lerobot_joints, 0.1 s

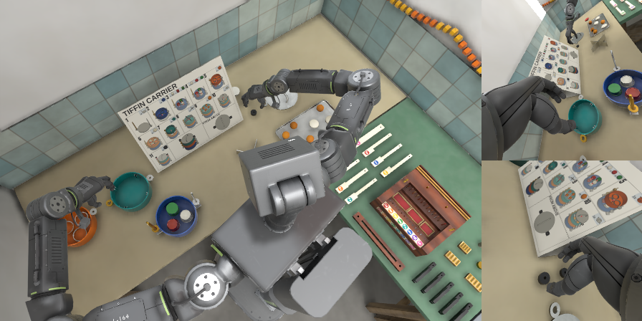R joints 51 79 -81 98 92 -27 -21, 466 -373 876, 0 0 -100, 84 54 0, 49, tips 12 8 105, 20 70 105, 5 70 105, -8 34 55, -18 33 50. L joints 103 71 -102 103 120 -61 -45, 481 267 1086, 0 0 -100, -34 94 0, 43, tips 13 -12 104, 20 -67 105, 6 -67 105, -8 -34 55, -18 -33 50. Torso joints 783. Base. Camera 4 165 2026, 26 -26 -93, -71 -71 0
{"right_j1.pos": 51.3, "right_j2.pos": 78.8, "right_j3.pos": -80.6, "right_j4.pos": 98.4, "right_j5.pos": 91.9, "right_j6.pos": -26.9, "right_j7.pos": -20.9, "right_grip.pos": 61, "right_thumb_x.pos": 12.1, "right_thumb_y.pos": 7.9, "right_thumb_z.pos": 104.6, "right_index_x.pos": 19.7, "right_index_y.pos": 69.8, "right_index_z.pos": 105.3, "right_middle_x.pos": 5.4, "right_middle_y.pos": 69.9, "right_middle_z.pos": 105.0, "right_ring_x.pos": -8.0, "right_ring_y.pos": 33.6, "right_ring_z.pos": 55.4, "right_little_x.pos": -18.0, "right_little_y.pos": 33.1, "right_little_z.pos": 50.2, "left_j1.pos": 102.9, "left_j2.pos": 70.9, "left_j3.pos": -102.2, "left_j4.pos": 103.0, "left_j5.pos": 119.6, "left_j6.pos": -61.1, "left_j7.pos": -45.4, "left_grip.pos": 53, "left_thumb_x.pos": 12.8, "left_thumb_y.pos": -11.6, "left_thumb_z.pos": 104.3, "left_index_x.pos": 19.8, "left_index_y.pos": -67.0, "left_index_z.pos": 105.1, "left_middle_x.pos": 5.6, "left_middle_y.pos": -67.1, "left_middle_z.pos": 105.2, "left_ring_x.pos": -8.2, "left_ring_y.pos": -34.1, "left_ring_z.pos": 55.5, "left_little_x.pos": -17.6, "left_little_y.pos": -33.0, "left_little_z.pos": 49.7, "t1.pos": 782.7, "forward.pos": 0.0, "left.pos": 0.0, "turn_left.pos": 0.0}

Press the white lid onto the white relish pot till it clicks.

{"right_j1.pos": 57.7, "right_j2.pos": 70.0, "right_j3.pos": -83.3, "right_j4.pos": 85.6, "right_j5.pos": 84.9, "right_j6.pos": -28.5, "right_j7.pos": -7.1, "right_grip.pos": 62, "right_thumb_x.pos": 12.1, "right_thumb_y.pos": 8.0, "right_thumb_z.pos": 104.6, "right_index_x.pos": 19.7, "right_index_y.pos": 70.0, "right_index_z.pos": 105.3, "right_middle_x.pos": 5.4, "right_middle_y.pos": 69.7, "right_middle_z.pos": 105.0, "right_ring_x.pos": -8.0, "right_ring_y.pos": 33.6, "right_ring_z.pos": 55.4, "right_little_x.pos": -18.2, "right_little_y.pos": 33.4, "right_little_z.pos": 49.8, "left_j1.pos": 103.1, "left_j2.pos": 70.9, "left_j3.pos": -102.1, "left_j4.pos": 102.9, "left_j5.pos": 119.7, "left_j6.pos": -61.4, "left_j7.pos": -45.4, "left_grip.pos": 53, "left_thumb_x.pos": 12.9, "left_thumb_y.pos": -11.7, "left_thumb_z.pos": 104.3, "left_index_x.pos": 19.8, "left_index_y.pos": -66.8, "left_index_z.pos": 105.1, "left_middle_x.pos": 5.6, "left_middle_y.pos": -67.2, "left_middle_z.pos": 105.2, "left_ring_x.pos": -8.2, "left_ring_y.pos": -33.8, "left_ring_z.pos": 54.6, "left_little_x.pos": -17.4, "left_little_y.pos": -33.0, "left_little_z.pos": 49.2, "t1.pos": 780.9, "forward.pos": 0.1, "left.pos": 0.0, "turn_left.pos": 0.0}
